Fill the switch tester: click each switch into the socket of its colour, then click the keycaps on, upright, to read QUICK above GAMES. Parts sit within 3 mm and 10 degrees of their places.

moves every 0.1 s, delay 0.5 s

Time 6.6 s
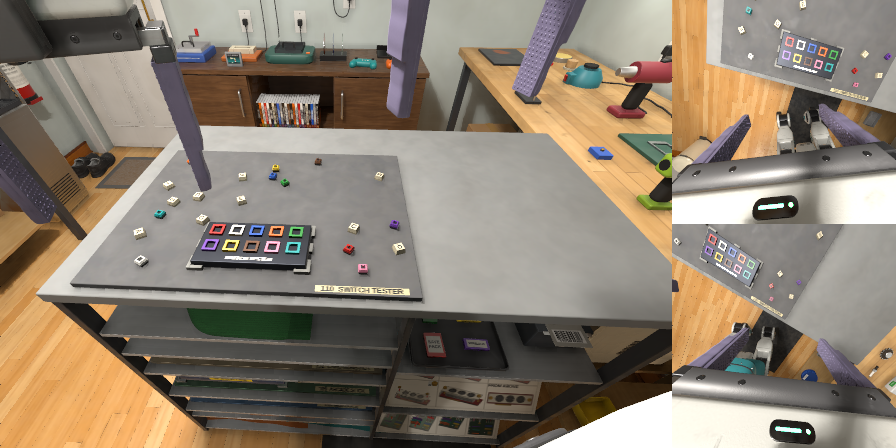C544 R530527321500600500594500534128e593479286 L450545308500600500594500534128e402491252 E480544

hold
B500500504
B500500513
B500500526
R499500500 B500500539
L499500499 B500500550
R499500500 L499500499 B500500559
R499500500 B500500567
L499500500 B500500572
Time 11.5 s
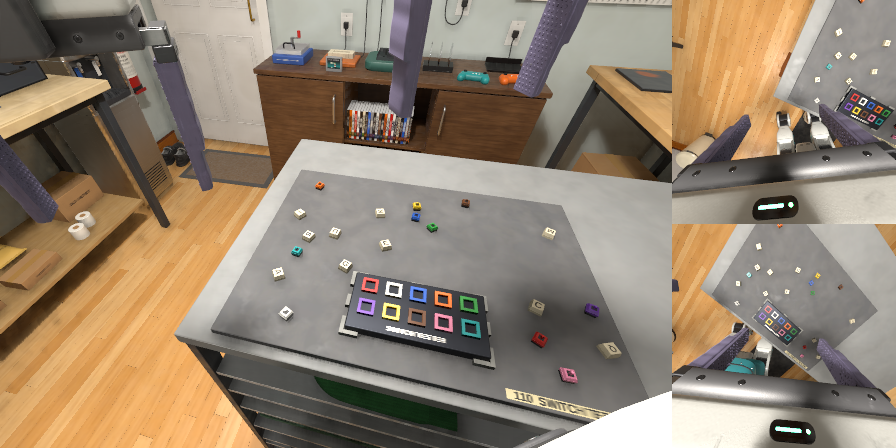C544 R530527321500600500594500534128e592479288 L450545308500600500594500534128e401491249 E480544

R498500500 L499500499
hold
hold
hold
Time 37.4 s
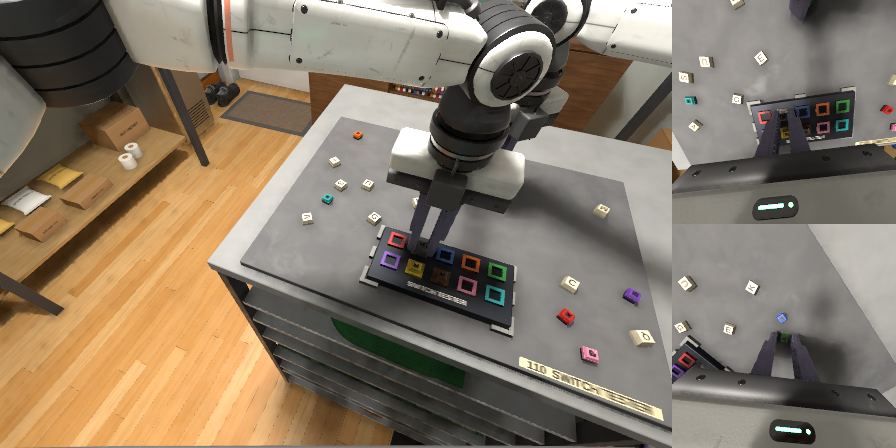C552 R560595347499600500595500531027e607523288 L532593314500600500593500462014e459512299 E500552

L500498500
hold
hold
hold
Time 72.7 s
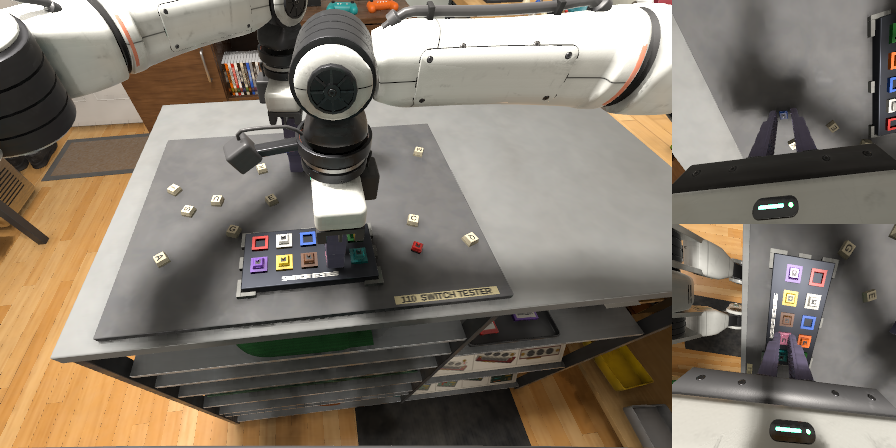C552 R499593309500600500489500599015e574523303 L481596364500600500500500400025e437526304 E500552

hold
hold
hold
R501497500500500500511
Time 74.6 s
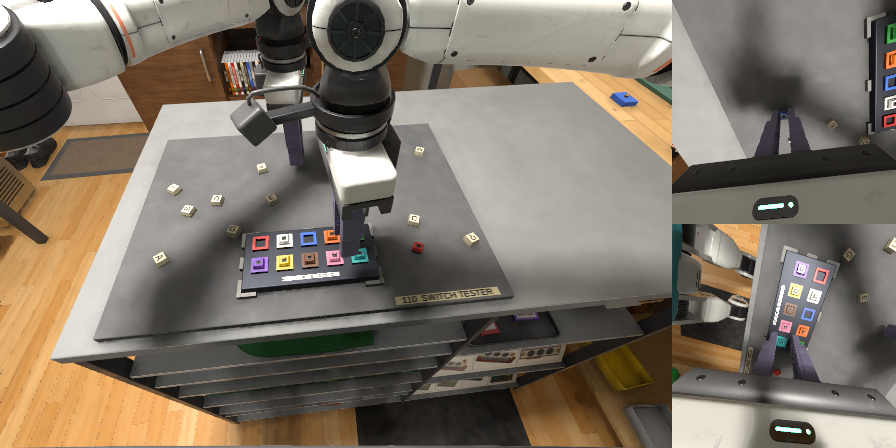C552 R505583310500600500472500596026e578518301 L482592364500600500500500400015e437524304 E500552

R515516504500485499500 L509499442499496500500e482490493
R507515501 L509501446498496500500e489493495
R501511500 L507502456498497500500e492495496
R500505500 L505503470499498500500
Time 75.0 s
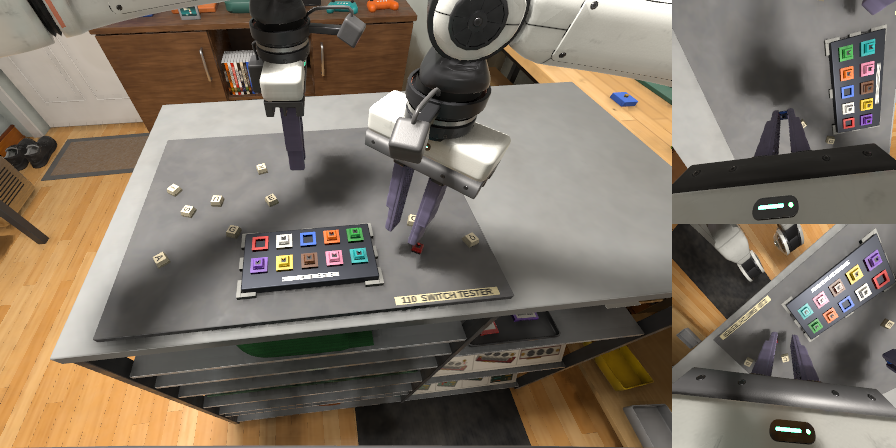C552 R527585315499600500415499553026e599525294 L485583344500600501504501400015e423515301 E500552

L503508483
L502516493
L500517498
L500509500
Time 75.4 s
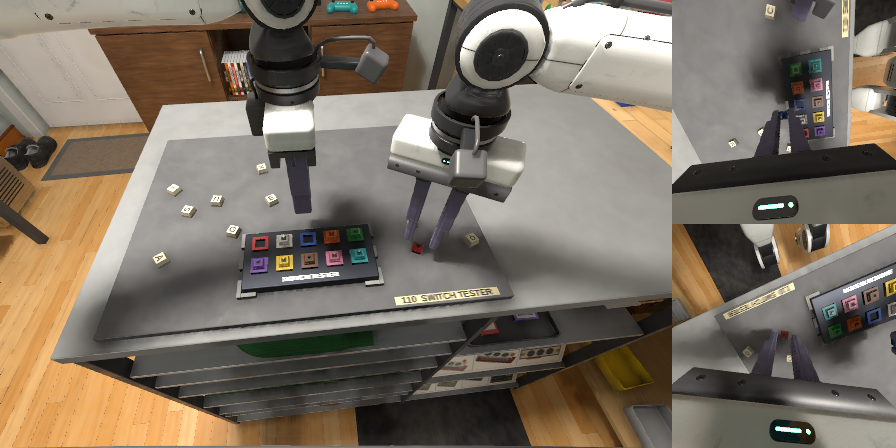C552 R532591316500600500409500542026e603527292 L488583324500600501509501400015e418512298 E500552

L500502500499499500500
hold
hold
R499504501500499500500 L500503501500500500492
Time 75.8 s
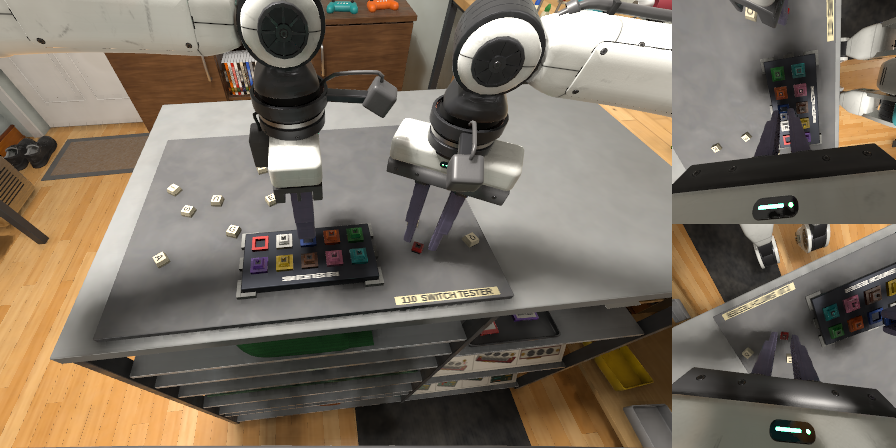C552 R532592316500600500409500542026e603528292 L489588317500600501511501401015e417512298 E500552

R499508501 L500507501500500500492
R500509500500499500500e500501500 L500509500500500500492
R500507500 L500509500
R500505500 L500510500
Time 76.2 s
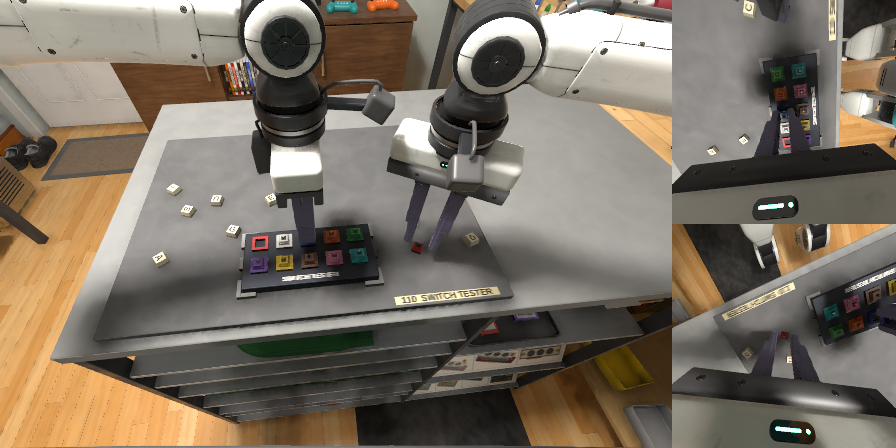C552 R532592316500600500409500542026e603528292 L489589317500600500512500401015e417514298 E500552

R500505500 L500512500
R500504500 L500513500500500500500
R500503501500500500491
L500508500
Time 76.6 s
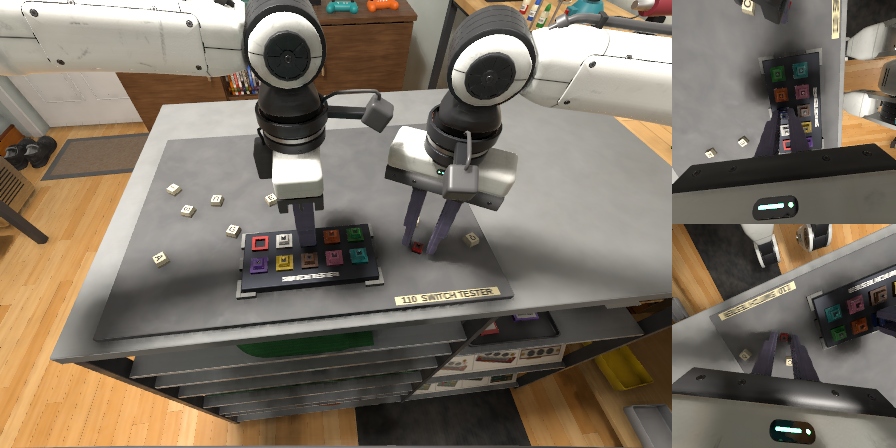C552 R531595316500600500409500541026e602529292 L489592317500600499512500401014e417515299 E500552

R500501501500500500487 L500503500
R500501501 L500500500
L500498500
hold
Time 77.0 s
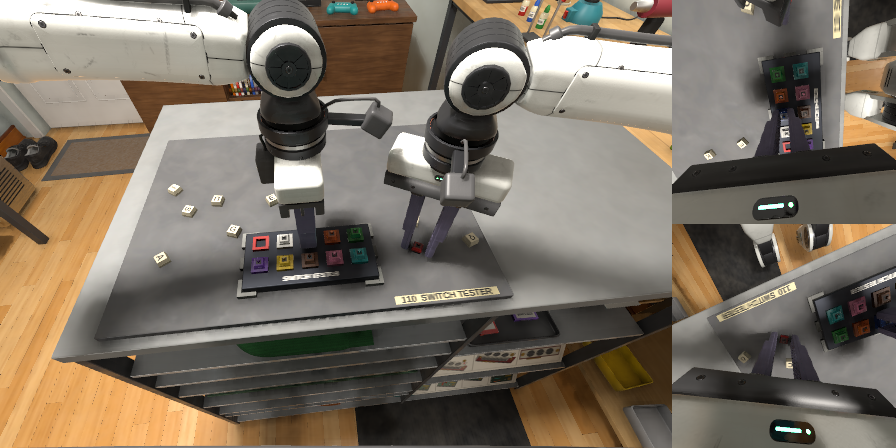C552 R531596316500600500409500541026e603530293 L489593318500600500512500401014e417516300 E500552

hold
hold
hold
L500498500500500500512
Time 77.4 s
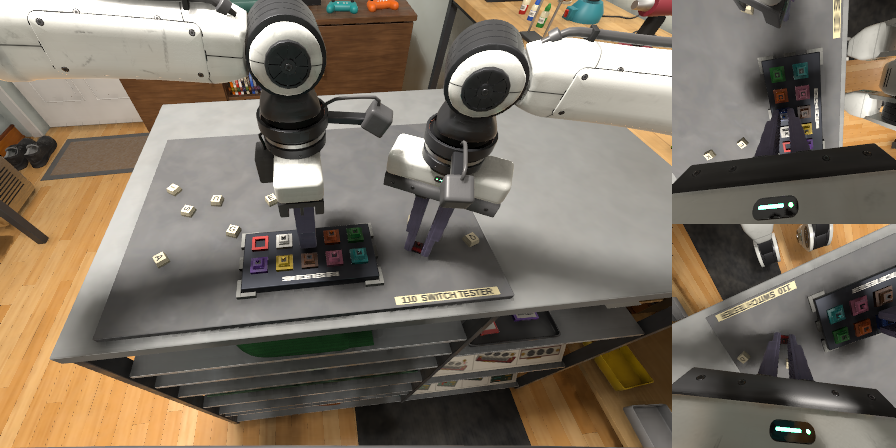C552 R531597316500600500409500541015e603530292 L489593317500600500511500401014e417516299 E500552

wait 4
R500500500
L500493500e499493498
L500480500e499486496
R500494500 L494476502500501500500
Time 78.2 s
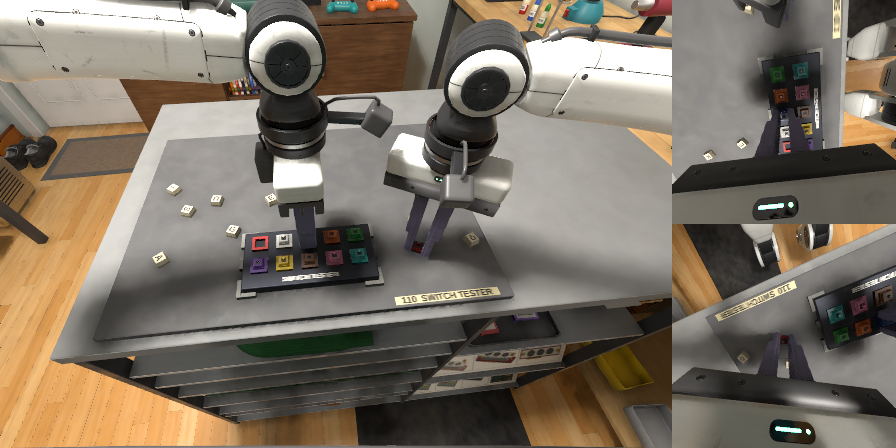C552 R531597316500600500409500541015e603530292 L489593317500600500511500401022e417516299 E500552

R500484500 L483482505500503500500
R493477500500503500500 L470491509500506500500
R481476499500509500500 L458496513500508500500
R466479500500517500500 L451500516500509500500
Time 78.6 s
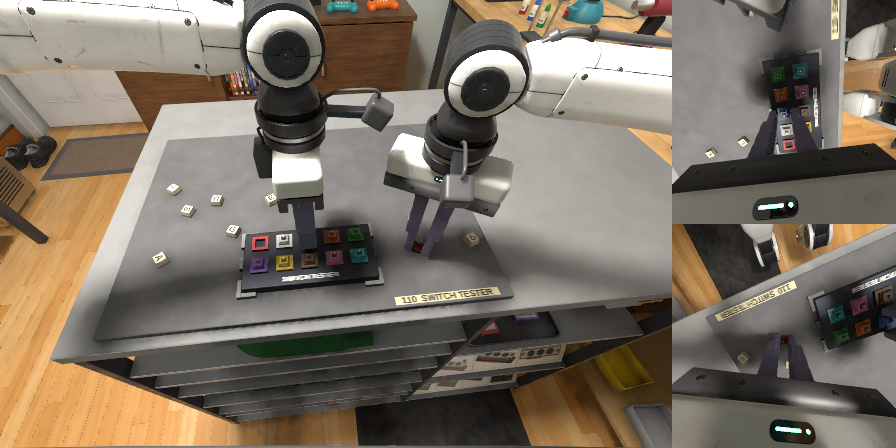C552 R531597316500600500409500541015e603530292 L489590318500600500512500401026e417515299 E500552

R452483500500524500500e457485519 L448501517500510500500e465506482
R443489500500528500500e448485519 L447501517500510501500e468504481
R440495499500530500500e444490516 L447500517500510501500e471505481
R440499499500530500500e443494512 L450502516500509501500
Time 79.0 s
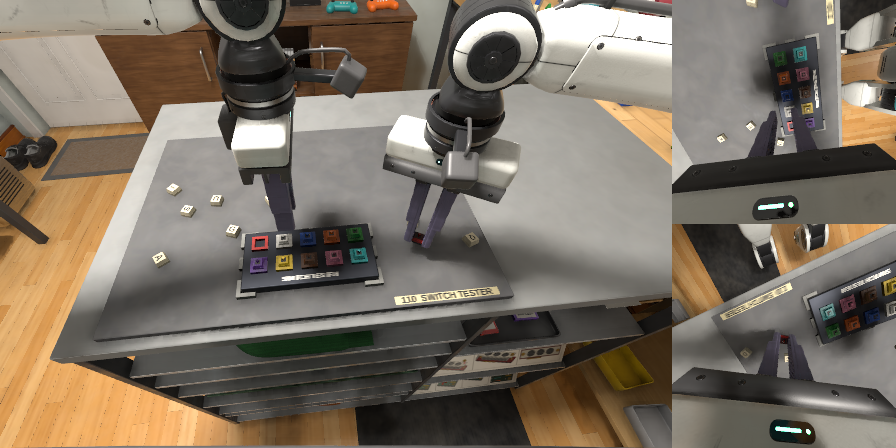C552 R529589316500600500410500544015e602527293 L480583321500600500505500400026e411512296 E500552

R440501500500530501500e443495507 L454505515500508500500
R442501500501529501500 L463509512500507500500
R447501500501527501500 L475514508500505501500
R458501500500521501500 L487516505500503501500
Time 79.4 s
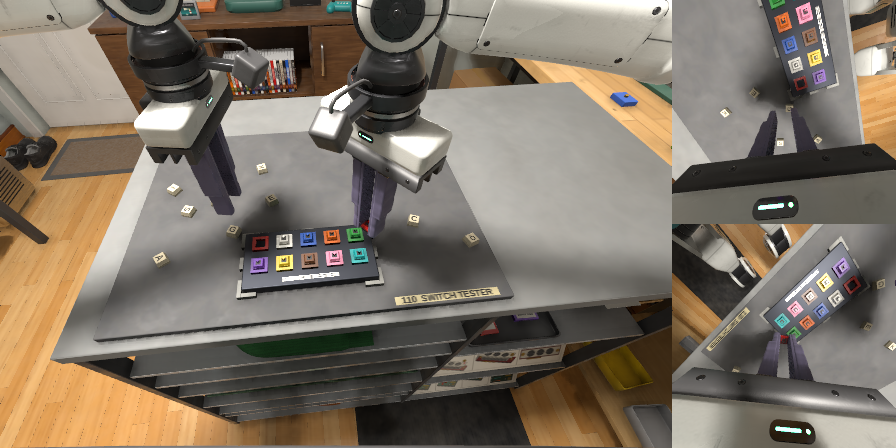C552 R508583316500600500432500573015e584521300 L457583328500600500490500400026e396515288 E500552

R471502500500514501500 L495515502
R484507500501508501500 L499511500
R494516500
R499516501
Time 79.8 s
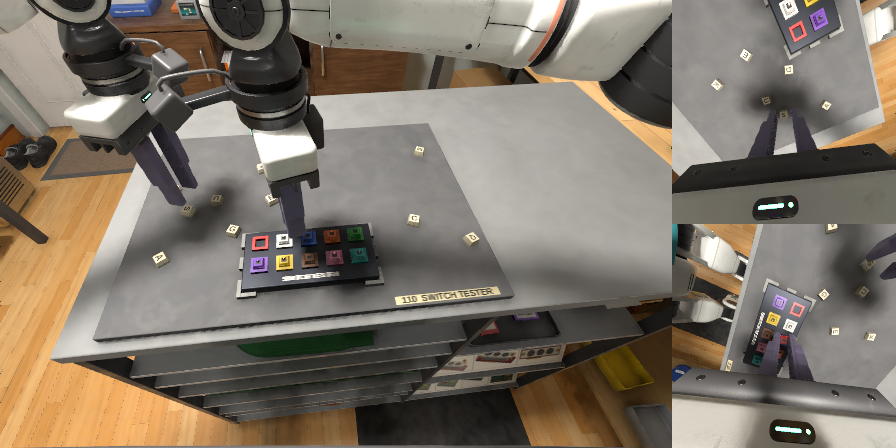C552 R482583315501600500470501595015e559519303 L439586334501600499479500402026e386518281 E500552

R501509501
R500502500
L500500500
hold
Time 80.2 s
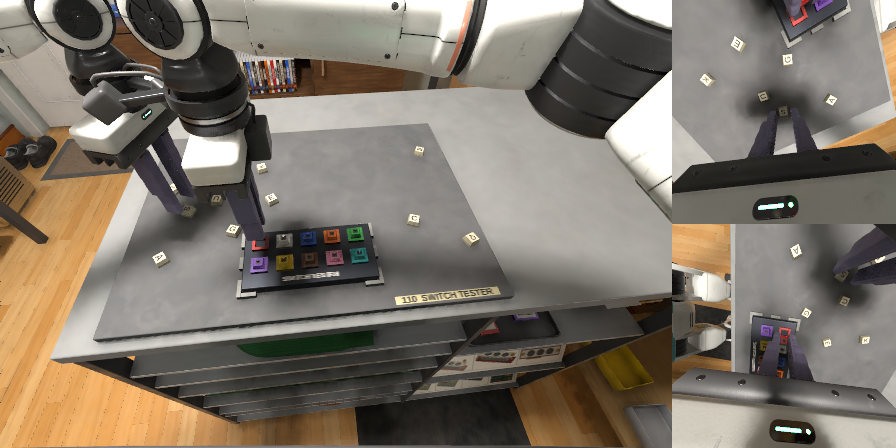C552 R471585315500600500489500599015e545520302 L437591334500600499477499403026e385521280 E500552

R500501500500500500492 L500503501
R501504501500500500492 L500508501
R501507501500500500492 L500510501500501500500
R500508500 L500509501
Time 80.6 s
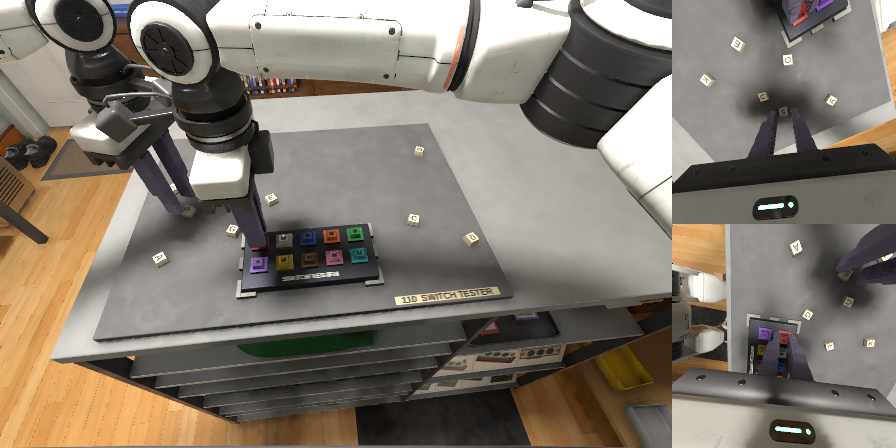C552 R471589315500600500488500599015e546522302 L437591334500600499477500403026e385521280 E500552

R500509500e500500500 L500508500
R500512500 L500507500
R500511500 L500505500
R500513500 L500504501
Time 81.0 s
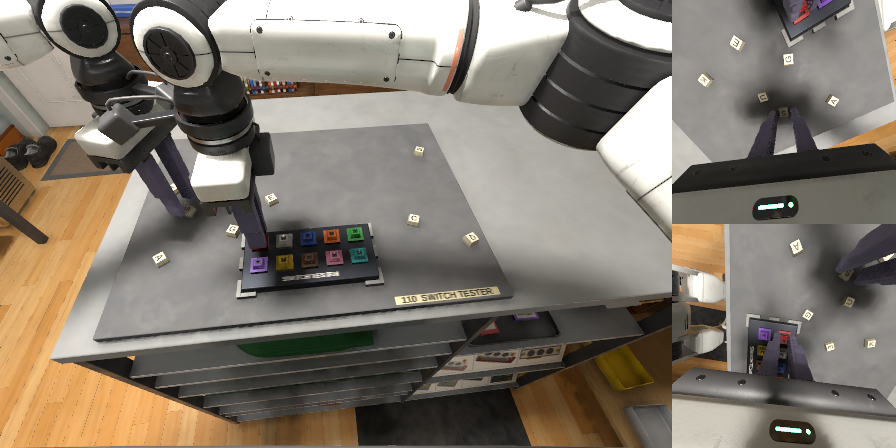C552 R471590316500600500488500599015e546523302 L437594334500600499477499403026e385522281 E500552

R500510500 L499503501500500500493
R500504500 L499502501
R500500500 L499502501500500500474
R500498500
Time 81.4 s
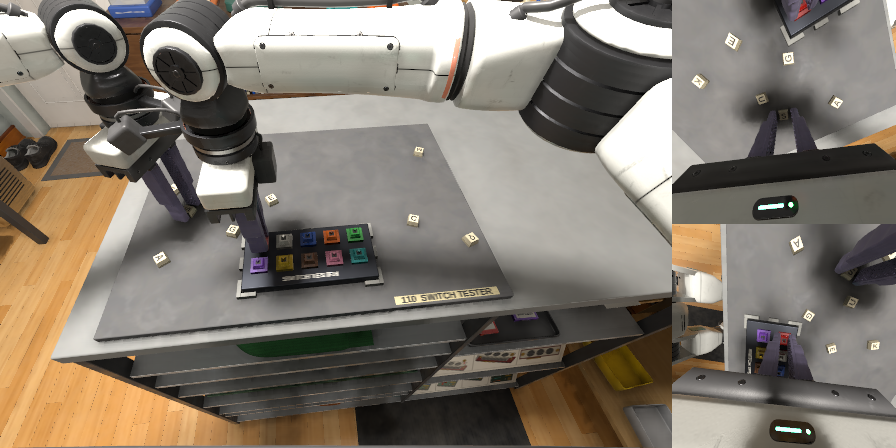C552 R471593316500600500488500599015e546523303 L437597335500600500476500403026e385524281 E500552

R500497500
hold
hold
hold
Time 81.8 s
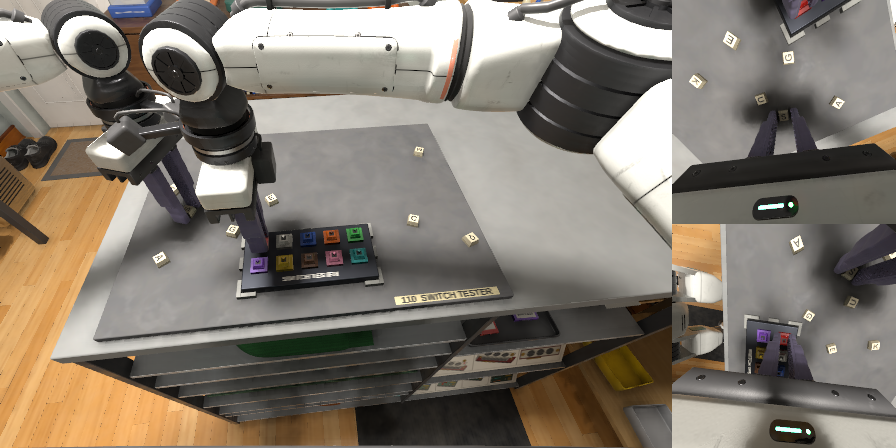C552 R471593315500600500488500599015e545523303 L437598335500600500476500403026e385524281 E500552

hold
hold
R500500500500500500510
R500500500500500500505
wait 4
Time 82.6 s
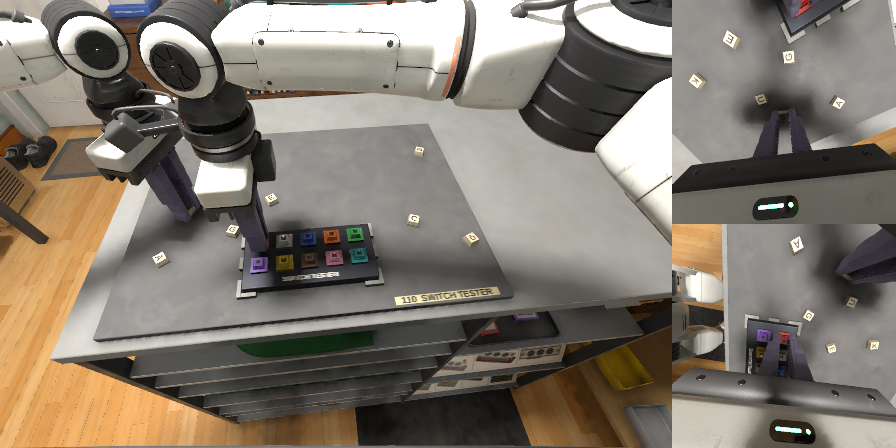C552 R471592315500600500488500599015e546523303 L437598335500600500476500403017e385524281 E500552

hold
R500499500
R500498500
R500499500
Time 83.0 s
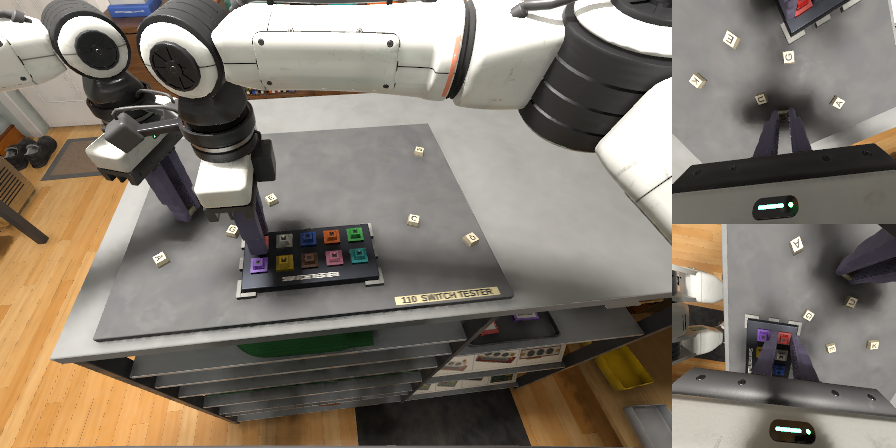C552 R471592315500600500488500599019e546523303 L437598335500600500476500403017e385524281 E500552

R500501500
R500501500500500500481
R500501500
hold
hold
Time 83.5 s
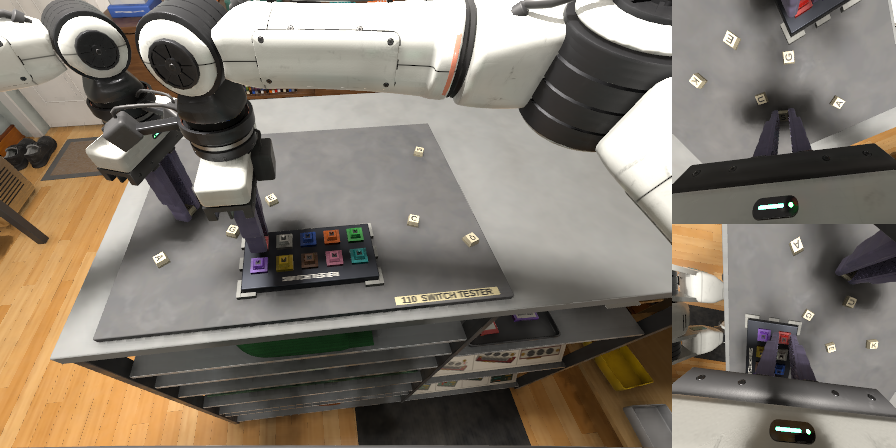C552 R471591315500600500488500599020e546523302 L437598335500600500476500403017e385524281 E500552

R500501500
R500506500
R500512500
R500514500 L500500500
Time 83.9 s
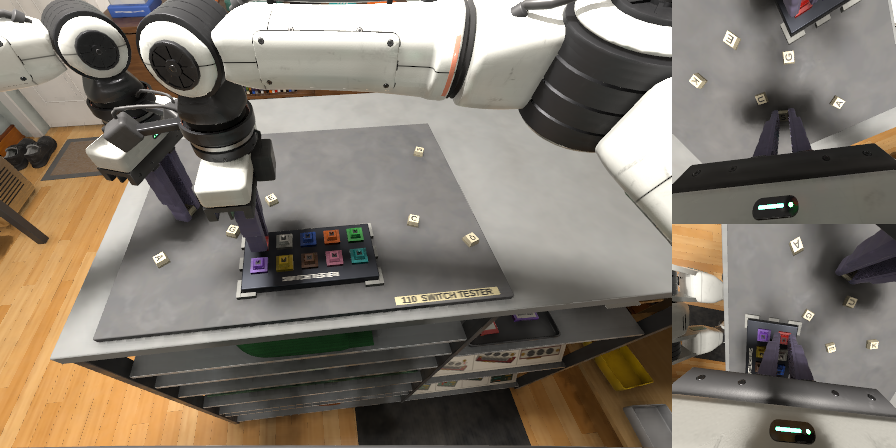C552 R471592315500600500488500599015e546523303 L437598335500600500476500403017e385524281 E500552

hold
R501508500
R501502500
R501499500 L500500501
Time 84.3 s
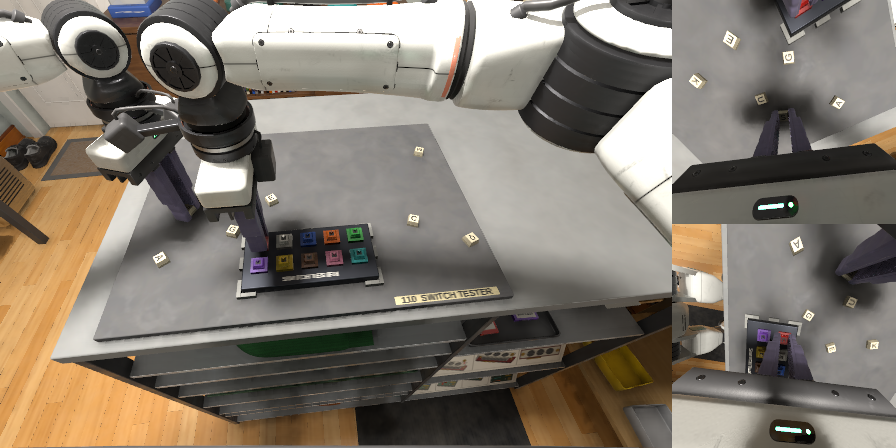C552 R471592316500600500488500599015e546523303 L437598335500600500476500403017e385524281 E500552

R500498500
hold
hold
hold
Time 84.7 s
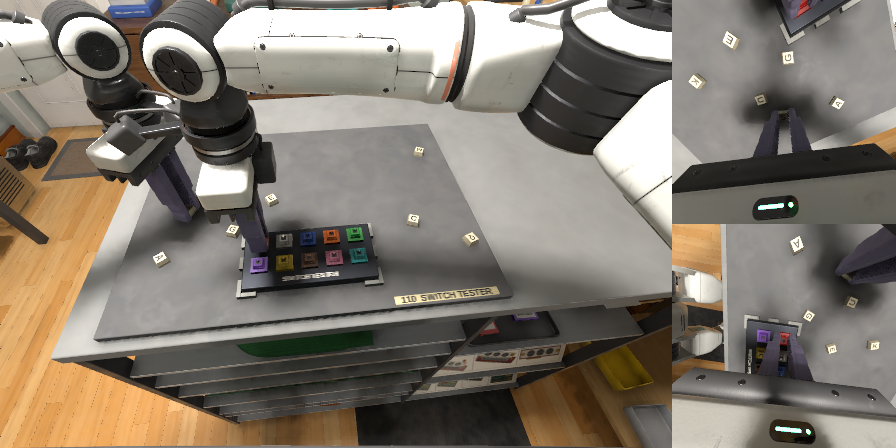C552 R471593315500600500488500599015e546524303 L437598335500600500476500403017e385524281 E500552

hold
R500497500
R500496500
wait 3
R500499500
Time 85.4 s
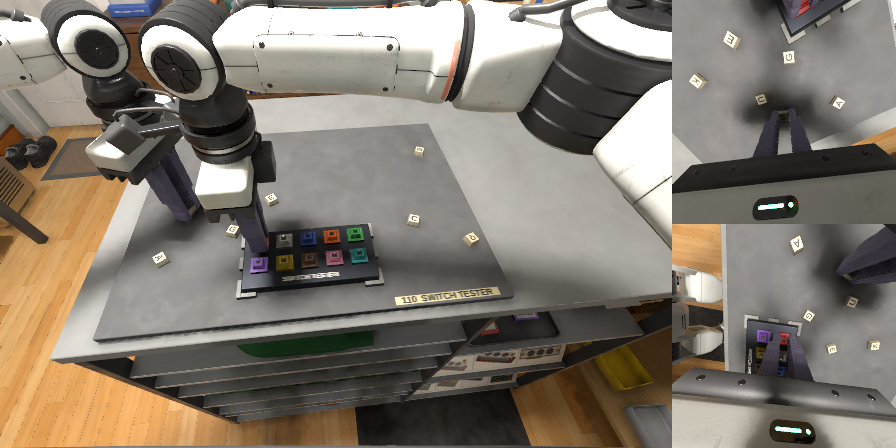C552 R471592315500600500488500599015e546524303 L437598335500600500476500403017e385524281 E500552

R500500499500500500512
hold
hold
hold
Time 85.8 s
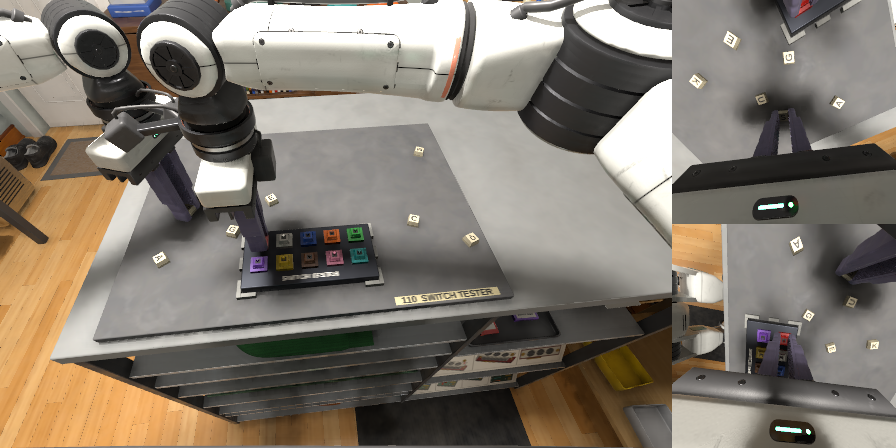C552 R471592315500600500488500599015e546523302 L437598335500600500476500403017e385524281 E500552

R500498500
R500487500
R503476500
R514478502e513486500
R528486503
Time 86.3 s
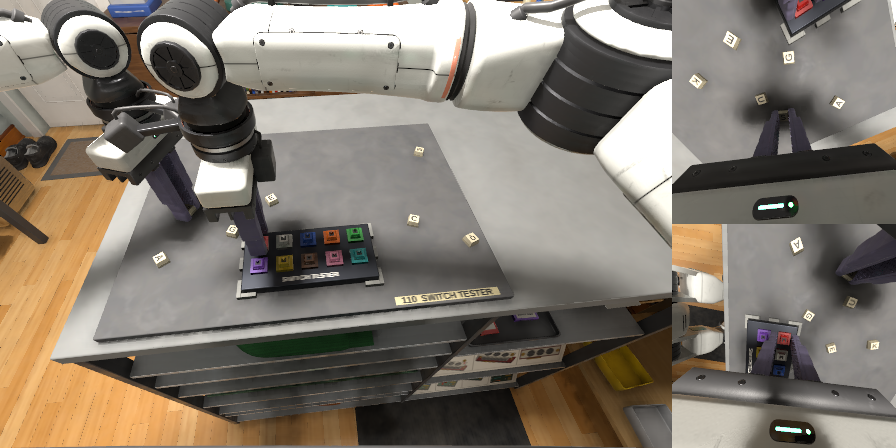C552 R471592315500600500488500599027e546523303 L437598335500600500476500403017e385524281 E500552

R544494505
R555498506
R557500506e552501498
R552501505e548499494
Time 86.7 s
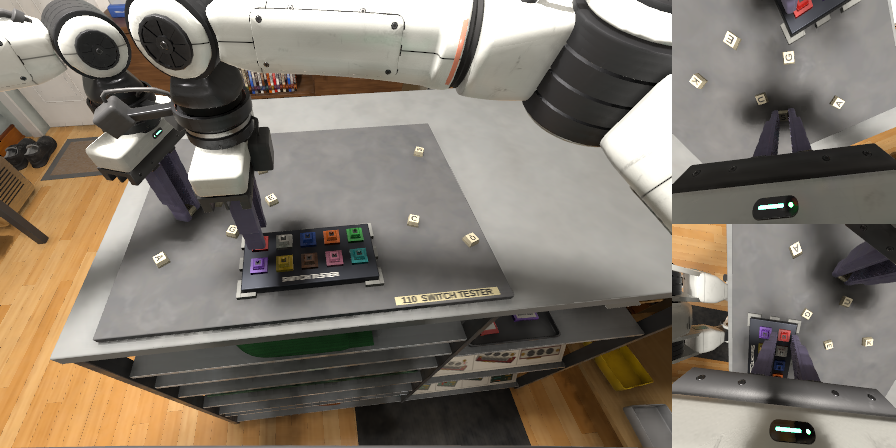C552 R472586315500600500488500599027e546521302 L437598335500600500476500403017e385524281 E500552

R538500504
R524501503
R512508501
R504515500
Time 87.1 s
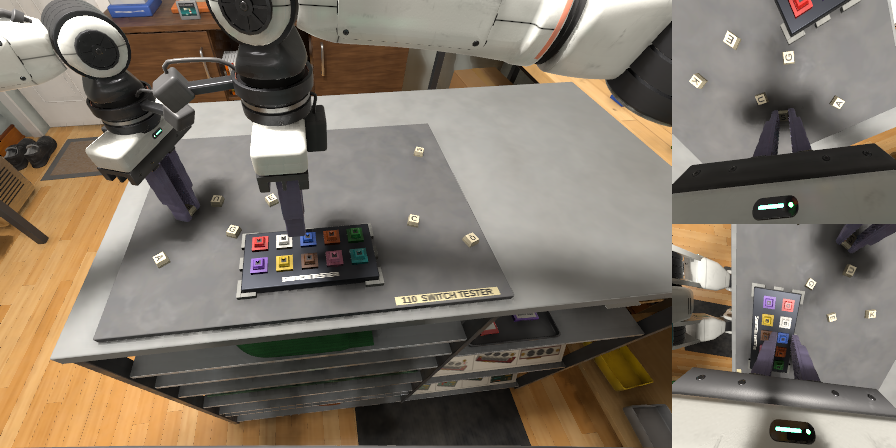C552 R489583317499600500488500599027e563519303 L437598335500600500476500403017e385524281 E500552

R500511500
hold
hold
R500500500
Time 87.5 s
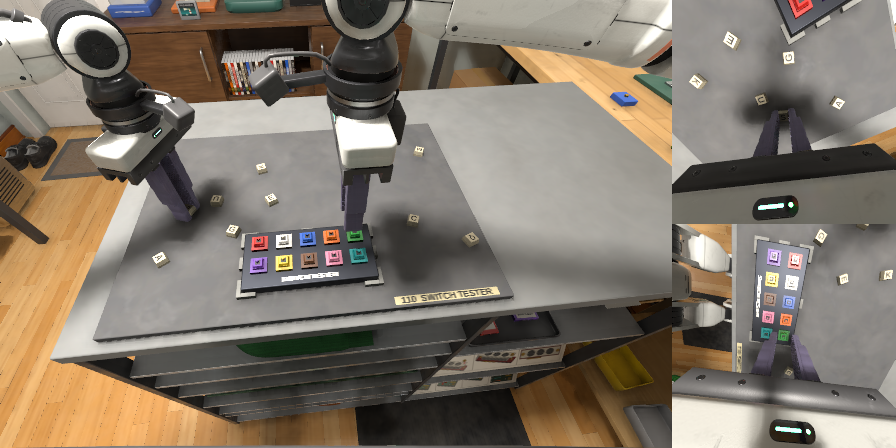C552 R507583319499600500488500599027e580520301 L437598335500600500476500403017e385524281 E500552

hold
hold
R500501500
R500502500
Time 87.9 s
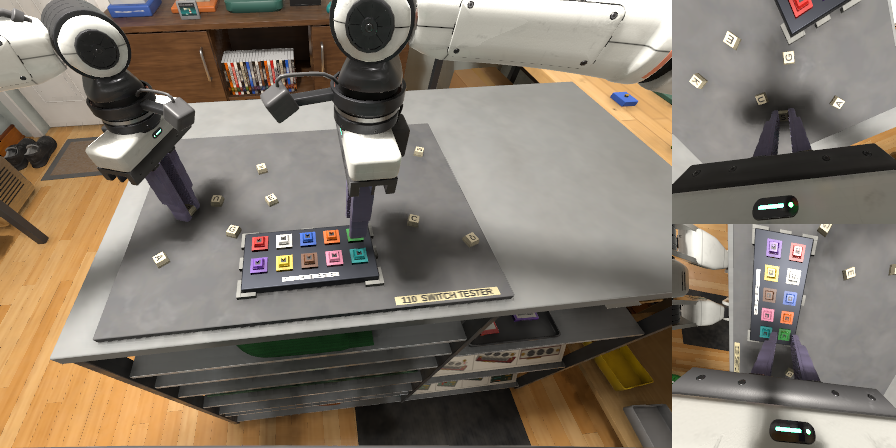C552 R507587319500600500488500599027e580521301 L437598335500600500476500403017e385524281 E500552

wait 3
R500505501
R500510501500500500493
R500511501
R500508500500500500490
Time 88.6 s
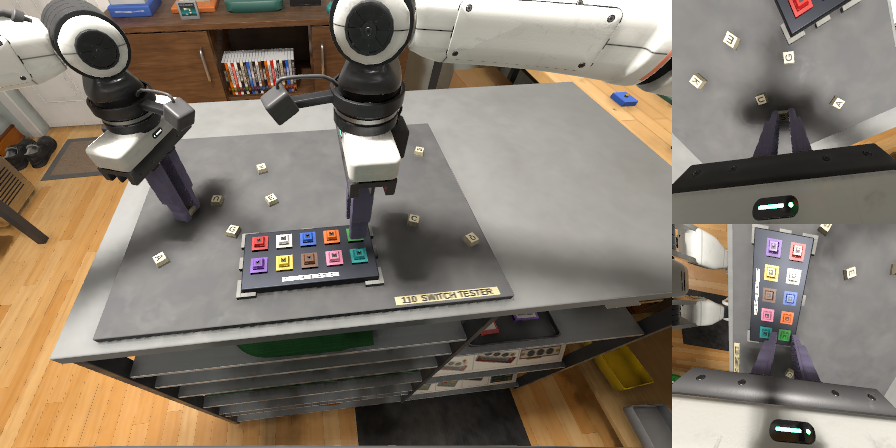C552 R507587319500600500488500599027e580521301 L437598335500600500476500403017e385524281 E500552

hold
R500502500
hold
R500501500
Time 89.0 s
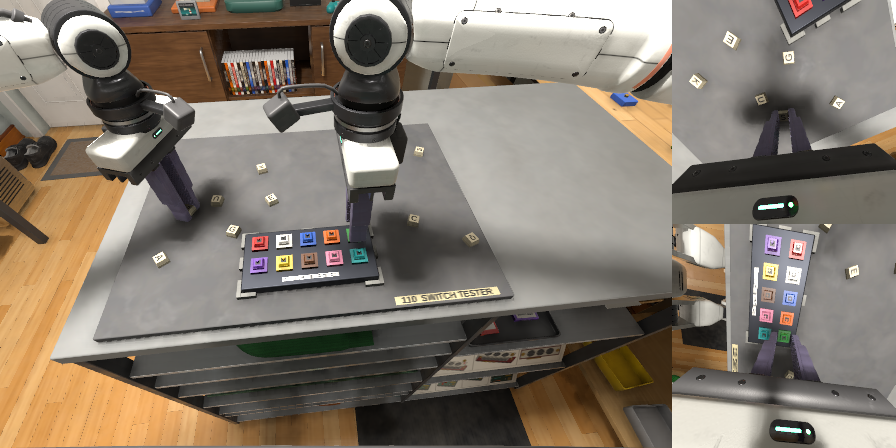C552 R507590320500600500488500599027e580522301 L437598335500600500476500403017e385524281 E500552

R500500500500500500494
hold
R500500500
R500499500
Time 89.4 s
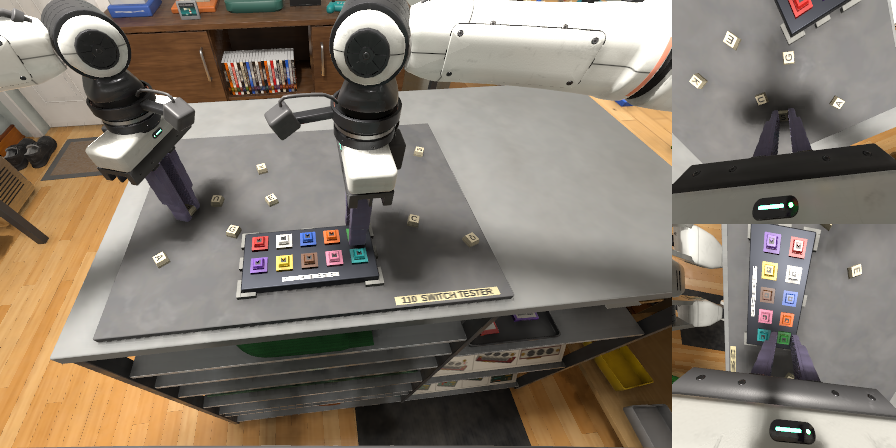C552 R507592320500600500488500599027e580524301 L437598335500600500476500403017e385524281 E500552

R500496500
R500493500
R500492500
R500494500
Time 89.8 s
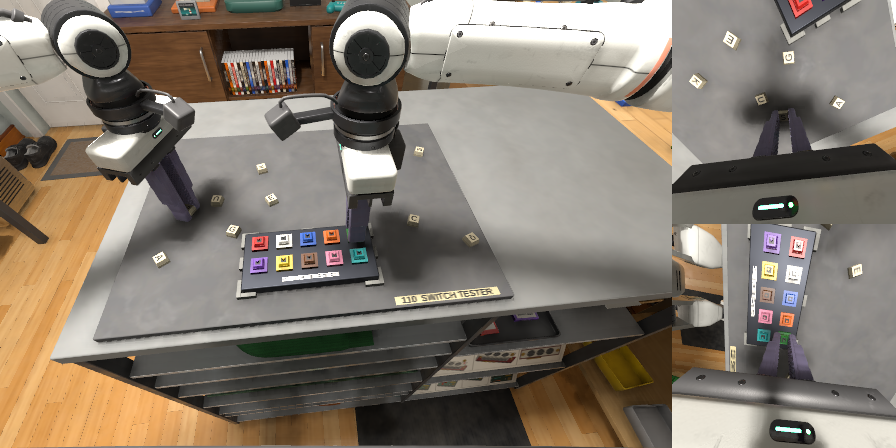C552 R507592320500600500488500599015e580524301 L437598335500600500476500403017e385524281 E500552

hold
hold
hold
R500502500500500500493
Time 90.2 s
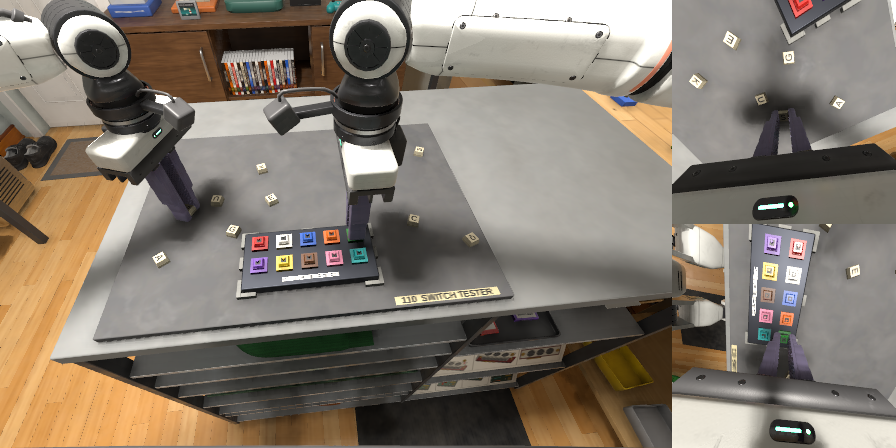C552 R507590320500600500488500599015e580523301 L437598335500600500476500403017e385524281 E500552

R500505500500500500493
R500508500500500500493
R500509500500500500494
R501511500
R501516500
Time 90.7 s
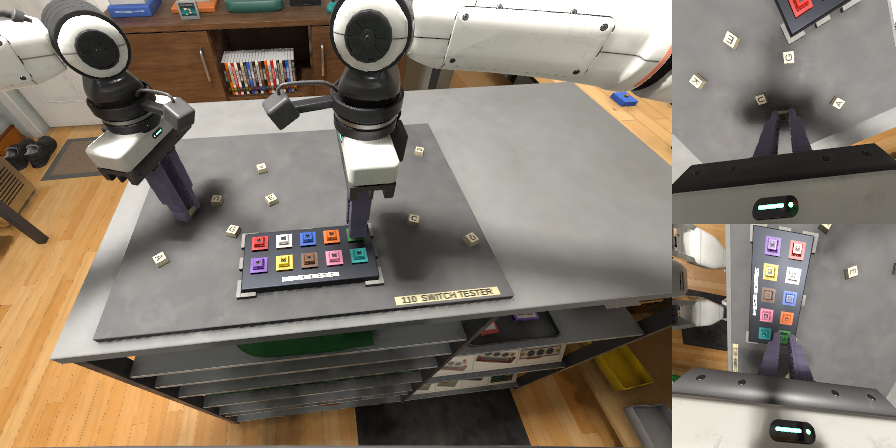C552 R507589320500600500489500599015e580522301 L437598335500600500476500403017e385524281 E500552

R501517500
R501517500
R501512500
R501507500e499499500
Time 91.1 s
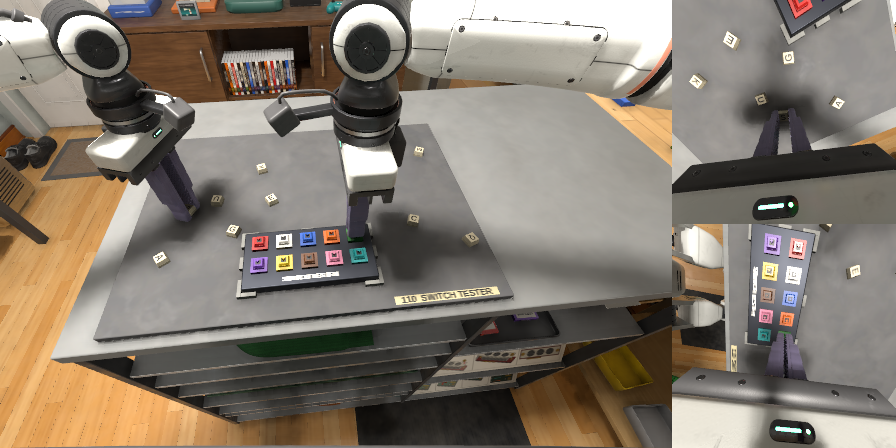C552 R507591320500600500488500599003e580524302 L437598335500600500476500403017e385524281 E500552

R501505500
R501503500
hold
hold
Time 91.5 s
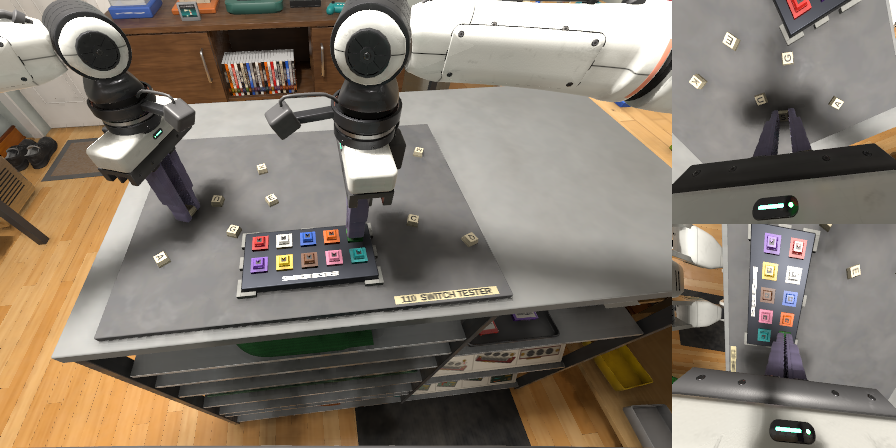C552 R507591320499600501489499599003e580524302 L437598335500600500476500403017e385524282 E500552

R501502500
R501500500
hold
R501499500
hold
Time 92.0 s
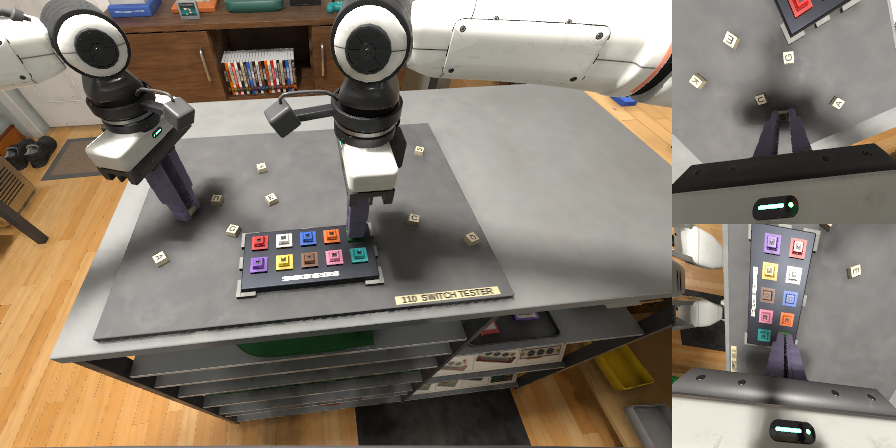C552 R507591320500600500488500599003e580523301 L437598335500600500476500403017e385524281 E500552

hold
R501499500500500500523
hold
hold
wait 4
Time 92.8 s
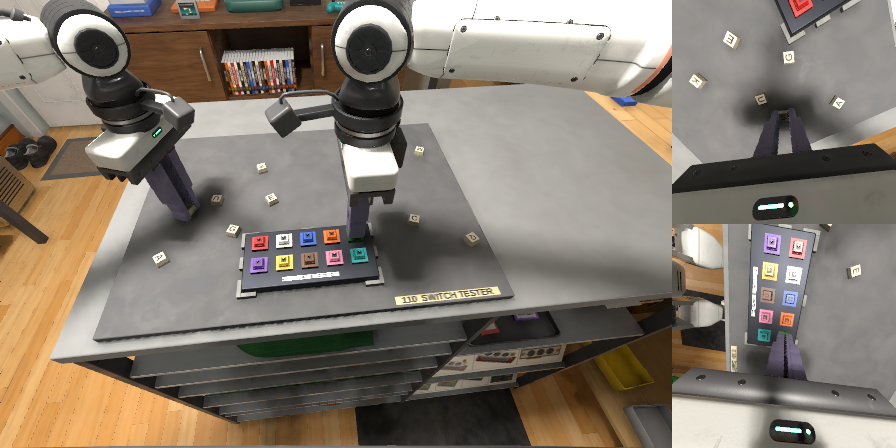C552 R507591319499600500489500599003e581523301 L437598335500600500476500403017e385524281 E500552

hold
R499494500 L500493500
R499484500 L500480500e500489498
R503481505500497499500 L507473498501495500500
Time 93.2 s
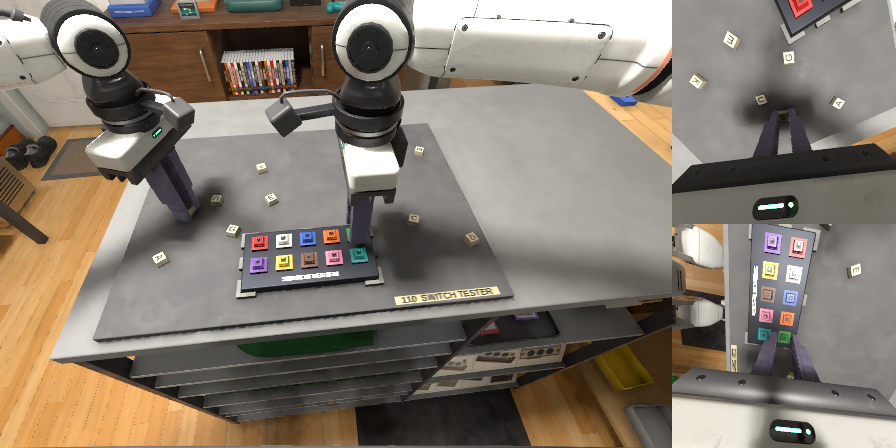C552 R507591320500600500489500599026e581523301 L437598335500600500476500403017e385524281 E500552

R509485514500491500500 L519474493501485500500
R516491526500485500500 L534479489501474500500
R523496536500479500500 L547483485501465500500
R527500542500475500500 L555489481502459500500e529483519
R528501544500474500500 L558495480502455500500e534482520
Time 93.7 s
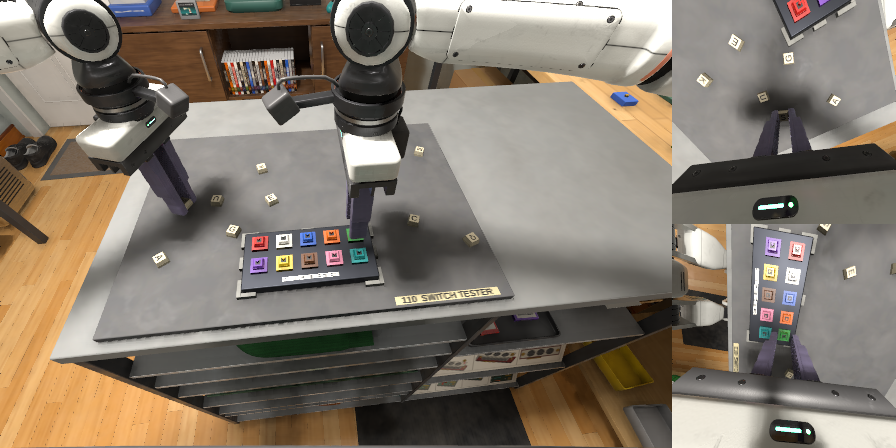C552 R507586320500600500488500599026e580521301 L437592335500600500477500403017e385522281 E500552

R528500545501473500500 L558499480502454500500e542484522
R528500546501473500500 L558500480502454500500e547485521
R529500546501473500500 L559500479502453501500e553486519
R529500546501473500500 L558500479502453501500e558486515
